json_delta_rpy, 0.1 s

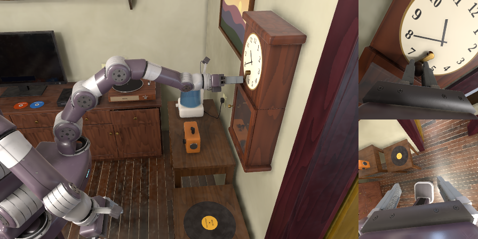R 354 -224 1289, 35 25 -90, 13 -97 -22, 94. L 749 362 1473, 99 15 0, 13 -85 51, 22. Camera 571 -664 1997, -6 81 -58, 100 6 -1

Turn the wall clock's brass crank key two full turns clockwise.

{"right": {"position": {"x": 0.2, "y": 0.3, "z": 0.1}}, "left": {"position": {"x": 0.1, "y": 0.5, "z": 1.2}, "rotation": {"roll": 4.4, "pitch": 0.8, "yaw": 0.0}, "grip": 0.12}}
